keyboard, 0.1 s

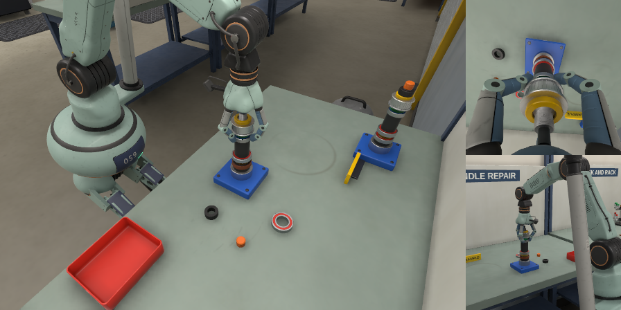R 22 428 535, 0 100 0, 83 0 56, 39, tips 0 -27 145, 24 14 145, -24 15 145. Base. Camera 597, 0 68 73, 100 0 0

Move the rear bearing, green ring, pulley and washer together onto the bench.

> r8 x15
